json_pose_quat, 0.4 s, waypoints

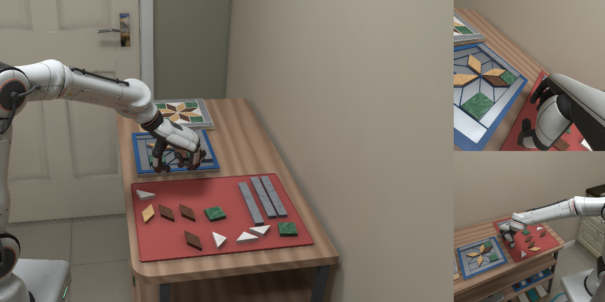R 441 460 45, 0 0 -100, 95 30 0, 27, tips 24 33 155, 24 101 157, 9 62 105, -14 57 94, -30 55 85. Base. Camera 520 -858 891, 4 86 -50, 100 -1 6
{"arm": {"position": [0.441, 0.460, 0.045], "rotation": [0.001, -0.592, -0.806, 0.000], "gripper": 0.027, "thumb": [0.024, 0.033, 0.155], "index": [0.024, 0.101, 0.157], "middle": [0.009, 0.062, 0.105], "ring": [-0.014, 0.057, 0.094], "little": [-0.030, 0.055, 0.085]}, "base": [0.000, 0.000, 0.000]}

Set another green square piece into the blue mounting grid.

{"arm": {"position": [0.535, 0.332, 0.039], "rotation": [-0.002, -0.547, -0.837, 0.000], "gripper": 0.028, "index": [0.024, 0.100, 0.157], "little": [-0.030, 0.055, 0.084]}}
